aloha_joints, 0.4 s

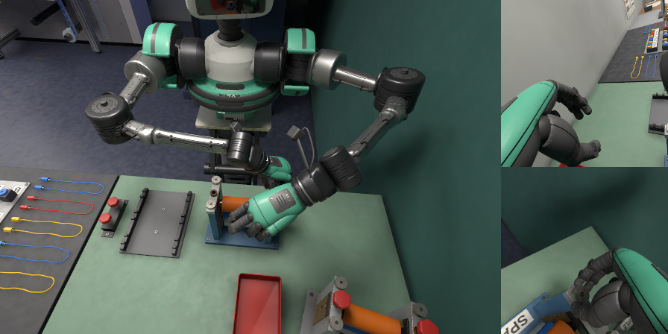R joints 90 14 -89 95 109 -59 -36, 336 148 230, 1 0 -100, -37 93 -1, 20, tips 15 29 125, 25 62 126, 6 64 127, -10 40 66, -22 39 59. L joints 107 52 -99 92 134 -45 -23, 523 81 354, -5 -41 -91, -59 75 -30, 38, tips 15 -20 125, 24 -73 125, 6 -74 125, -10 -40 66, -22 -39 60. Torso joints 365. Base. Camera 775 98 849, -62 -3 -78, -6 100 1
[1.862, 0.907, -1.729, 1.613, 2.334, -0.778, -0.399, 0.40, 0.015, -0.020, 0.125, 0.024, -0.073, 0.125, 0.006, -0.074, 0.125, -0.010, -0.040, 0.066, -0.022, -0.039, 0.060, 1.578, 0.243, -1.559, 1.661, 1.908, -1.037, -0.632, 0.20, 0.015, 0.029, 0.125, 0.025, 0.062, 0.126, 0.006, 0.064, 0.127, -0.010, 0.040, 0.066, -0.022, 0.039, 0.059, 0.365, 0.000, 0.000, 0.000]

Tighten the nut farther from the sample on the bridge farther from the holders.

[1.862, 0.906, -1.729, 1.613, 2.333, -0.778, -0.398, 0.40, 0.016, -0.020, 0.124, 0.024, -0.073, 0.125, 0.006, -0.073, 0.125, -0.010, -0.040, 0.066, -0.021, -0.039, 0.060, 1.578, 0.245, -1.561, 1.663, 1.907, -1.038, -0.632, 0.02, 0.019, 0.060, 0.111, 0.021, 0.047, 0.120, 0.005, 0.045, 0.117, -0.010, 0.040, 0.062, -0.020, 0.039, 0.055, 0.365, 0.000, 0.000, 0.000]
